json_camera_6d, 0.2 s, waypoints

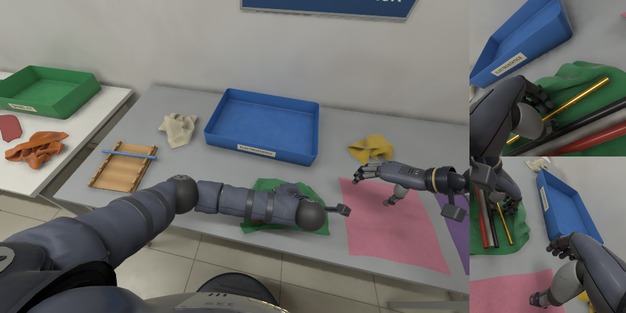R 408 102 565, -5 56 82, -68 -63 38, 80, tips 15 0 124, 21 94 125, 4 94 125, -12 95 121, -28 95 107. L 184 164 659, -1 59 81, 2 81 -59, 19, tips 15 -30 125, 21 -64 125, 4 -63 125, -13 -65 121, -28 -66 109. Base. Head 10 52. Camera 642, 0 -61 -79
{"right": {"position": [0.408, 0.102, 0.565], "rotation": [-0.732, 0.538, -0.417, -0.679, -0.626, 0.384], "gripper": 0.080, "thumb": [0.015, 0.000, 0.124], "index": [0.021, 0.094, 0.125], "middle": [0.004, 0.094, 0.125], "ring": [-0.012, 0.095, 0.121], "little": [-0.028, 0.095, 0.107]}, "left": {"position": [0.184, 0.164, 0.659], "rotation": [1.000, -0.012, 0.016, 0.020, 0.810, -0.586], "gripper": 0.019, "thumb": [0.015, -0.030, 0.125], "index": [0.021, -0.064, 0.125], "middle": [0.004, -0.063, 0.125], "ring": [-0.013, -0.065, 0.121], "little": [-0.028, -0.066, 0.109]}, "base": [0.000, 0.000, 0.000], "head": [0.175, 0.909]}

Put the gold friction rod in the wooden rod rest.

{"right": {"position": [0.409, 0.103, 0.566], "rotation": [-0.732, 0.538, -0.417, -0.679, -0.626, 0.384], "gripper": 0.080, "thumb": [0.015, -0.001, 0.124], "index": [0.021, 0.094, 0.125], "middle": [0.004, 0.095, 0.125], "ring": [-0.012, 0.095, 0.121], "little": [-0.028, 0.095, 0.107]}, "left": {"position": [0.184, 0.167, 0.663], "rotation": [1.000, -0.013, 0.016, 0.020, 0.810, -0.586], "gripper": 0.019, "thumb": [0.015, -0.029, 0.125], "index": [0.021, -0.064, 0.125], "middle": [0.004, -0.063, 0.125], "ring": [-0.013, -0.064, 0.121], "little": [-0.028, -0.066, 0.109]}, "base": [-0.001, 0.000, 0.000], "head": [0.177, 0.909]}
